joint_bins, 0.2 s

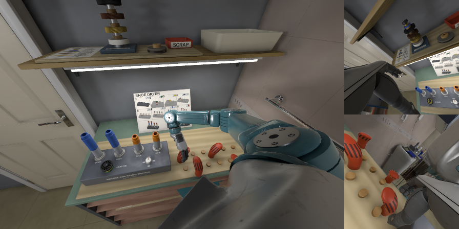R joints 43 52 -61 84 90 -101 -132, 323 -334 92, 0 0 -100, -93 35 0, 67, tips 15 6 124, 21 88 126, 4 87 125. L joints 147 -19 -80 27 -86 107 -132, 402 -79 731, 0 0 -100, -100 0 0, 96, tips 15 12 123, 21 -106 124, 4 -106 125. Torso joints 462. Base. Camera 90 -57 679, 57 -51 -64, -67 -74 0

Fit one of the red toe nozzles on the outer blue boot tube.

124 120 125 113 121 135 118 156 128 129 128 128 127 128 128 126 128 128 128 128 128 128 128 128 255 128 128 128 128 128 128 128 128 128 128 128 128 128
